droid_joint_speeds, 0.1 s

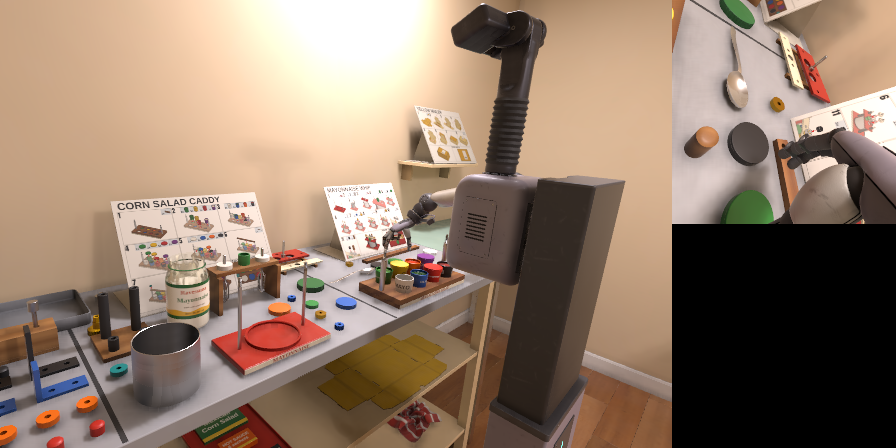R joints 103 72 58 85 -54 -43 -50, 515 -313 921, -1 1 -100, 71 70 0, 74, tips 13 -4 105, 21 82 106, 6 82 105, -8 34 55. Torso joints 813. Base. Camera -291 806 1317, 69 -68 -23, -69 -72 6

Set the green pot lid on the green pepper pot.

[-0.04, -0.06, 0.00, -0.15, 0.12, -0.04, -0.13, 0.08, 0.000, 0.000, 0.000, 0.000, 0.000, 0.000, 0.000, 0.000, 0.000, 0.000, 0.000, 0.000, 0.000, 0.000, 0.000, 0.00]
